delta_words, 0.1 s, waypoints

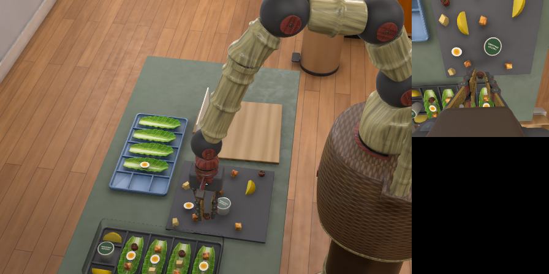R -6 1376 1135, 0 100 0, 98 0 -18, 21. Base. Camera 2316, 0 69 73, 100 1 0

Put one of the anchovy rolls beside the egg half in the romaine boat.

R left 40 up 20 away 40 tipaway 0 close 1 B501501500
